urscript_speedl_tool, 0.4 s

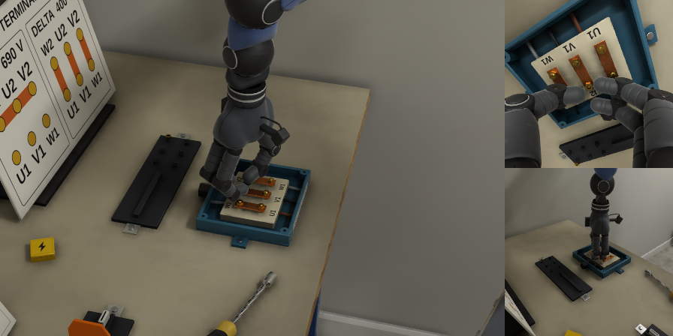R -2 882 1116, -3 100 3, -71 0 -70, 7, tips 0 -16 159, 15 15 160, -15 13 160. Base. Camera 1718, 1 60 80, 100 -2 0

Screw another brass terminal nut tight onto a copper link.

speedl(in_tool([0.006, 0.011, 0.000, -0.08, 0.00, -1.85]), a=5)
rq_move(243)
set_thumb([0.000, 0.000, 0.000])
set_index([0.000, -0.004, -0.001])
set_middle([0.000, 0.000, 0.000])
set_base([0.000, 0.000, 0.000])
